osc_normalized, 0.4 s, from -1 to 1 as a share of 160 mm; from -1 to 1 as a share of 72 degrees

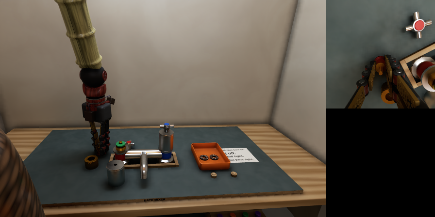R 623 32 40, 1 0 -100, -23 -97 0, 21. Base. Camera -3 -287 448, 93 12 -34, 14 -99 3

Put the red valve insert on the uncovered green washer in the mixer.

[0.005, -0.003, 0.146, 0.000, 0.000, 0.000, 1.00, 0.000, 0.000, 0.000]
